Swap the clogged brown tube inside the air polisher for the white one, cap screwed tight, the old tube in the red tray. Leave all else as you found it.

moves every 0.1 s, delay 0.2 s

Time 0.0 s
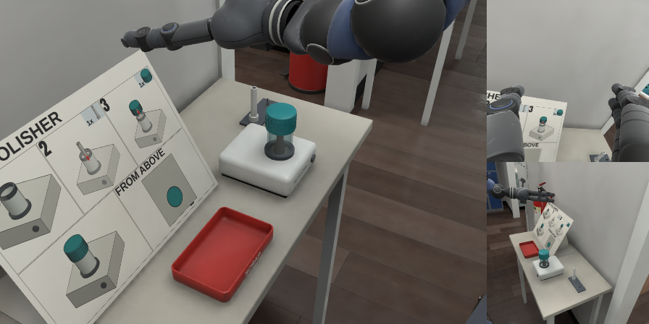C540 R476579434425514565560473575152t500408677i515590678m485590678e605507439

R500499499
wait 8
R501500499499500500500t500501500i500499500m500499500
R505503501491501502500t500509500i500491500m500491500e511494496
R509508503482503504500t500512500i500488500m500488500e524486490
R513511505473506506500t500511499i500489499m500489499e527488503
R516515507466508506500t500508499i500490499m500490499e521499530
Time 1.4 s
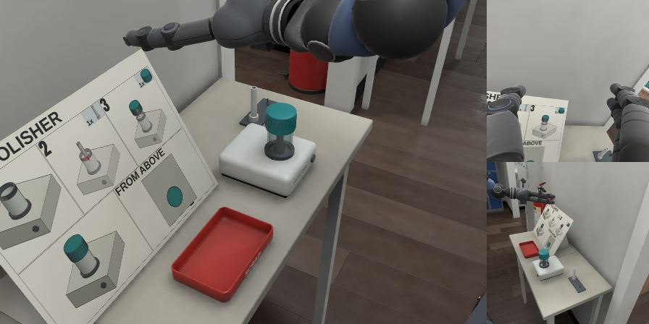C540 R478581435426519564562485577143t500416677i515582679m485582679e610504437

R516518511463511506500t500507500i500489500m500489500e519503540
R516519512463513505500t500506500i500488500m500488500e521501532
R517518510465515505500t500506500i500488500m500488500e517504533
R518517509466517504500t500507500i500488500m500488500e511510542
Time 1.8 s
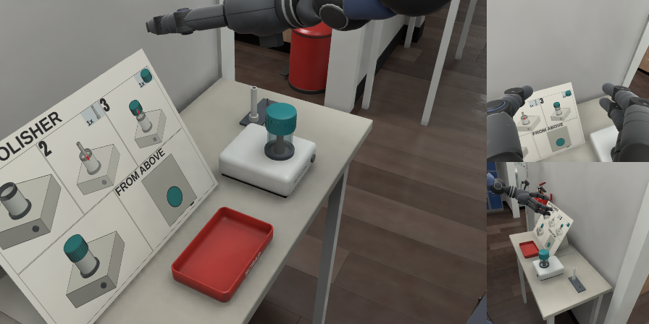C540 R484589439432544559573528563120t500426677i515568678m485568678e618503448

R517519510467519503500t500508500i500488500m500488500e505515546
R516519512468520502500t500508500i500488500m500488500e503517544
R514516509473519501500t500509500i500488499m500488499e505513532
R511513507478516501500t500509500i500495500m500495500e510503514
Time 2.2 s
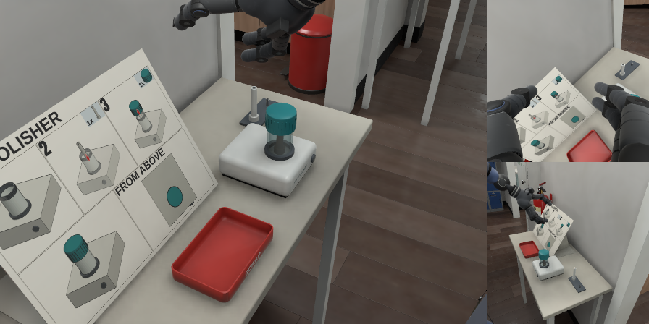C540 R492598444443566549581554522097t500435677i515554678m485554678e622508465

R509510504484513500500t500510500i500495499m500495499e509501507
R508508503487512499500t500510500e503505512
R510512506484516499500t500510499e498513522
R512516510479521499500t500504500i500494499m500494499e498517530
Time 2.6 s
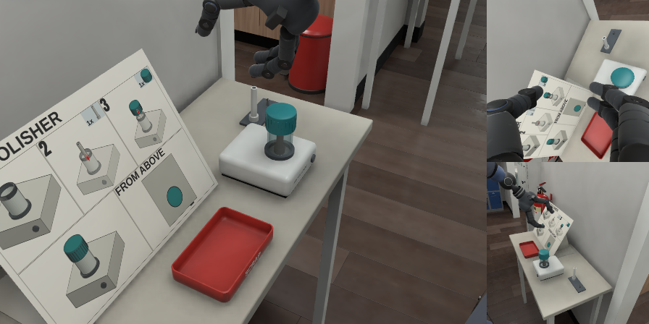C540 R497603446452577541582556490078t500446677i515547677m485547677e625510470

R515519512476526498500t500502500i500499500m500499500e500515527
R516520511476528496500t500502499i500501500m500501500e503510519
R517520510477530494500e499512519
R517520510479531493500e496517523
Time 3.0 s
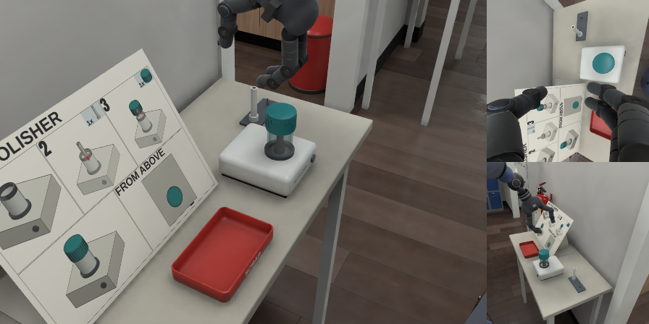C540 R503611451467590529572544446070t500451676i515544677m485544677e625515480

R516521512480533492500e496512517
R515521513482533491500e495513516
R514517510485530490500e492516518
R512516508488525491500e492513513
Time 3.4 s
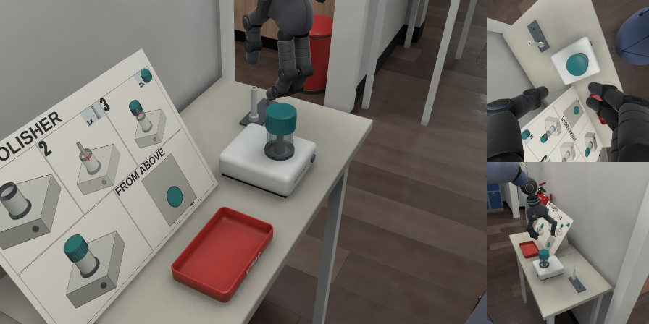C540 R511620456486598512540517410070t500453675i515546677m485546677e624520487

R509512506492519492500e496503502
R506507503495513494500e497501499
R503503500e497502501
R501501499499502499500e498502502
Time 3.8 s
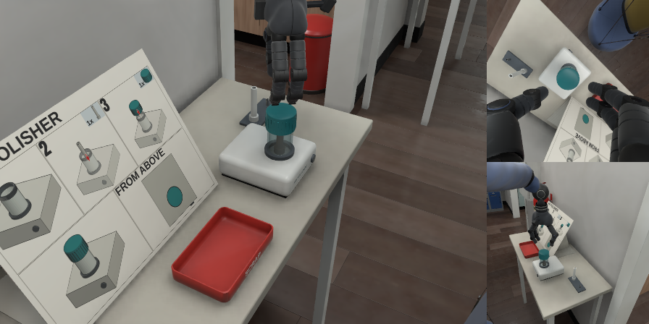C540 R515626459499600501512501401070t500453675i515546677m485546677e622523490

hold
hold
hold
hold
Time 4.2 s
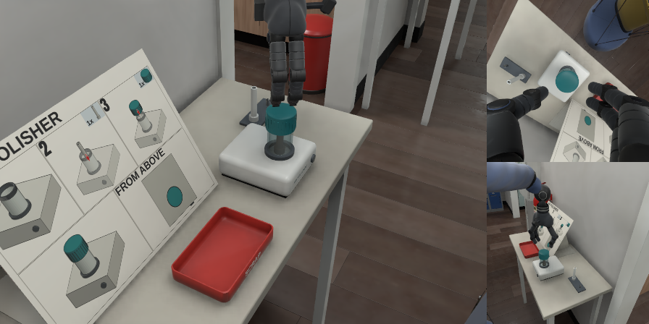C540 R515627459500600500510500401070t500453675i515546677m485546677e622523490

R500498497
hold
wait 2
R500503499500512500500
R501507499500526500500
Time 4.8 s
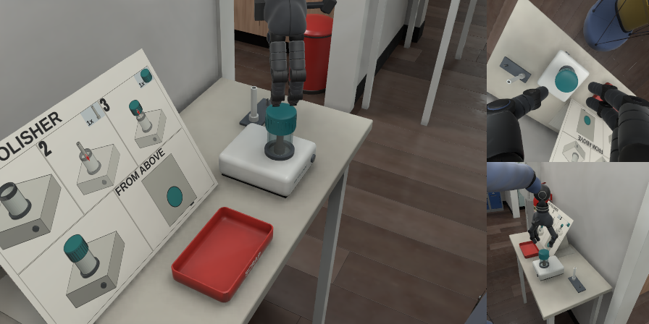C540 R515626459500600500511500401070t500453675i515546677m485546677e622523490

R503512500500538500500e495516517
R504514500500544500500e495518518
R503515500500548500500e494520519
R503514500500549499500e493521519
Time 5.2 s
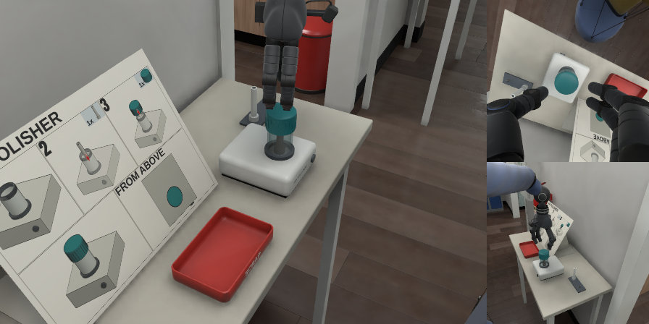C540 R516630459500600500470500404070t500453675i515546677m485546677e621529496

R502515500499549499500e493520518
R501515499499549500500e492520517
R500515499500549500500e492521516
R500515498500549500500e491521514
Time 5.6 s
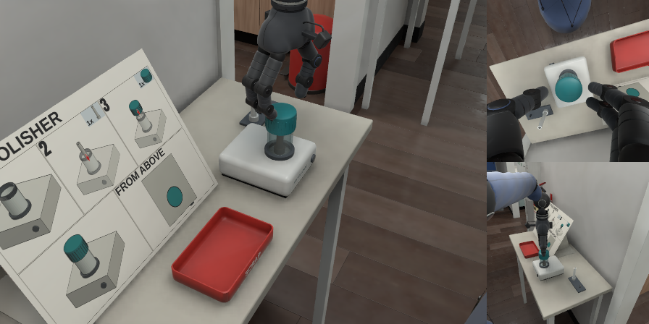C540 R517637460500600500415500447070t500453675i515546677m485546677e618536503

R499515498500547500500e495509505
R499513498500544500500e500494495
R500511498500539500500e502490492
R500509498500531500500e500499499
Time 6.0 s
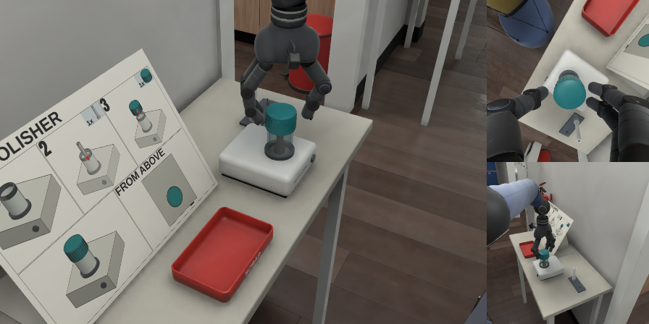C540 R517643460500600500401500513070t500453675i515546677m485546677e616540505

R500506500500520500500e499506505
R500502500500509500500e500506506
R500499499
R500498498500500500500
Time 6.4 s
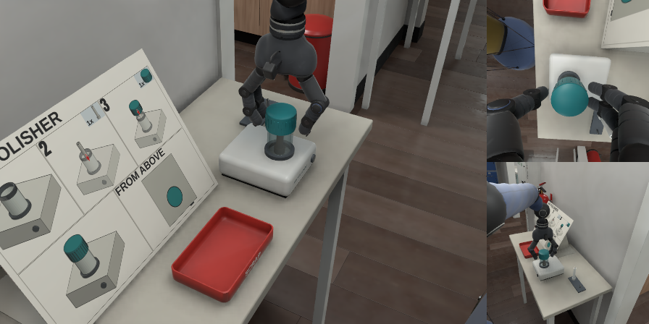C540 R517647460500600500413500550070t500453675i515546677m485546677e616539504

hold
R499500498t500506492i500492487m500492487
R497501498t500511486i500488483m500488483
Rt500511485i500489486m500489486
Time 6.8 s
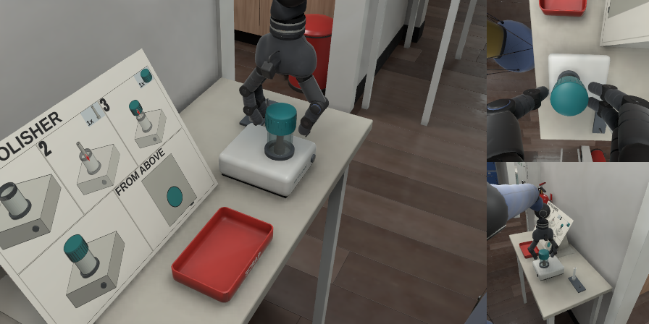C540 R517647460500600500414500550066t500455674i515543674m485543674e615540504

Rt500509490i500490494m500490494
Rt500507500i500501502m500500502
Rt500508506i500496502m500496502
R500498498t500516502i500491499m500491499
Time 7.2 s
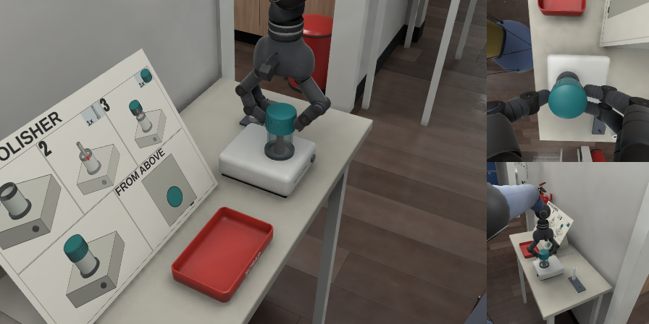C540 R516648460500600500414500550050t500461663i515534662m485534662e615540504

Rt500517498i500488497m500488497
R499500499500493500500t500518494i500486491m500485491
R499500499500480500500t500518489e502496497
R499500498500466501500
